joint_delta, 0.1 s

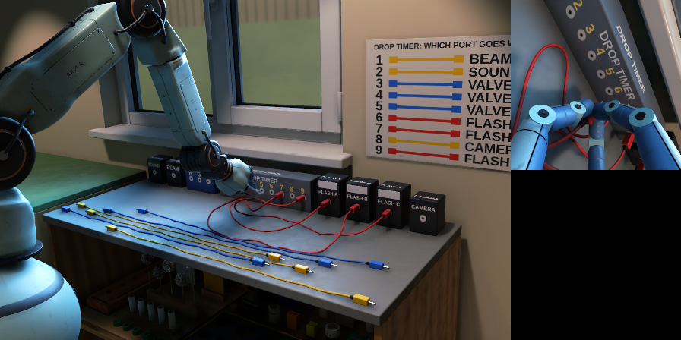R joints 5 41 113 -17 -40 67, 620 -15 70, 82 10 -56, 38 -83 41, 4, tips 0 -11 145, 3 2 142, -13 8 146. Torso joints 236. Base. Camera -403 -844 484, 76 60 -27, 61 -79 -6

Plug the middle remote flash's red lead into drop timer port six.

R485529463593508467496t500516491i488493490m521487486 B500500500
